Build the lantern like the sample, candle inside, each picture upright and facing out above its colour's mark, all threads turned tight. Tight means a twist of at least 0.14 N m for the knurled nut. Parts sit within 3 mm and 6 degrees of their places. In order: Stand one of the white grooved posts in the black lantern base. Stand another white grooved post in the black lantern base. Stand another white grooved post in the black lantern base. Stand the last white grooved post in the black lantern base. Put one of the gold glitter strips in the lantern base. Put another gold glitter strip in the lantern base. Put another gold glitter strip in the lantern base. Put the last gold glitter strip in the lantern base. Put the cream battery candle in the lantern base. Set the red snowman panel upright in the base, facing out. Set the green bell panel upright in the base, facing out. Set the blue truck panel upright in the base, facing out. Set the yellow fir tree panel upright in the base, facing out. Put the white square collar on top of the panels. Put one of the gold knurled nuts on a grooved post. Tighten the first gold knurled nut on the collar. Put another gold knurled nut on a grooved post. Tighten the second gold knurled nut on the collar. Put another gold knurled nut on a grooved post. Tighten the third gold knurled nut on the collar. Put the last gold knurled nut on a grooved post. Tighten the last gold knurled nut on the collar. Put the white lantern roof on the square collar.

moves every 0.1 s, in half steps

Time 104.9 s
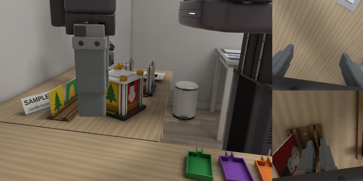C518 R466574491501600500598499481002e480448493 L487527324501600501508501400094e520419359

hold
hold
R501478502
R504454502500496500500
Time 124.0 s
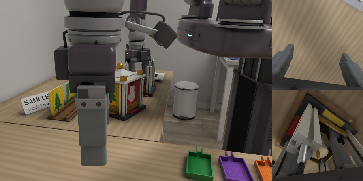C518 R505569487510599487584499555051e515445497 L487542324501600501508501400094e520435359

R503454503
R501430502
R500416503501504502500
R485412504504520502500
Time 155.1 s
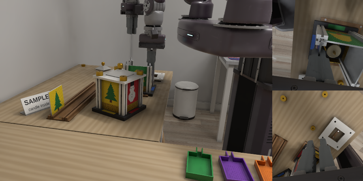C518 R495526537500600500583500556013e532413517 L515554483500600500402500519002e530432461

L503498497500500500511
hold
hold
hold
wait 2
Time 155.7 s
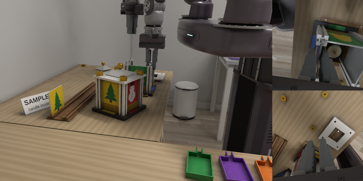C518 R495526537500600500583500556013e532413517 L516554482500600500402500519013e530432461

L502472499500500500519
L495446494
L470438473
L443446448
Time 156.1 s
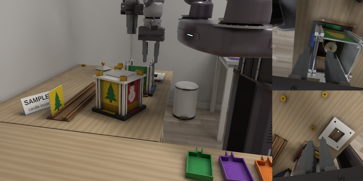C518 R495526537500600500583500556013e532413517 L513546480500600500402500519032e531426455

L423458433
L414468428
L411478425
L410482423
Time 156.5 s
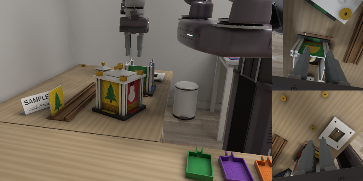C518 R495526537500600500583500556013e532413517 L496539466501600500402501519032e524422443

L412488422
L412494422
L412500422
L411504420
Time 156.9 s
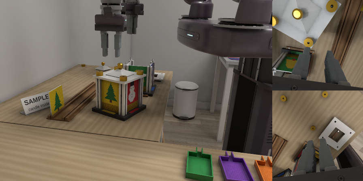C518 R495526537500600500583500556013e532413517 L477537451501600500402501519032e514424433

L411512420
L413520424
L414530425
L417540425
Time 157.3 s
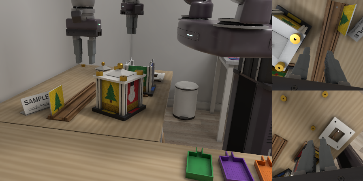C518 R495526537500600500583500556013e532413517 L459542436502600500402501519032e503432424

L421546430
L426548436
L444538450
L464526465
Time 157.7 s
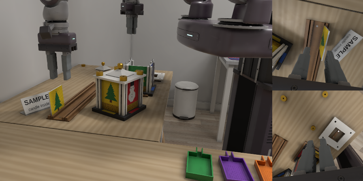C518 R494526536500600500583500556013e532413517 L444551423502600500402502519032e494446417

L483512483
L496502495500502503500
hold
hold
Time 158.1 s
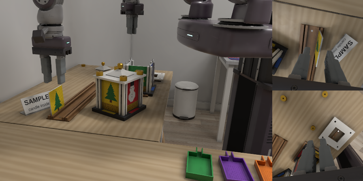C518 R495526536500600500583500556013e532413517 L441552421500600500402500520032e492448416

L502500499
hold
L502500499
hold
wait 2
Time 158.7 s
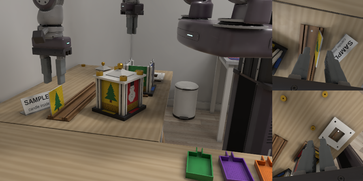C518 R495526536500600500583500556013e532413517 L441553421500600500402500520032e492448416

L503512500500498500500
L501526502
L500536500
L502536499500500500500
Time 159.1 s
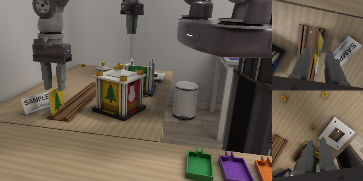C518 R495526536500600500583500556013e532413517 L441559421501600500402501519032e491452416

L502528499
L503516500
L503506500
hold
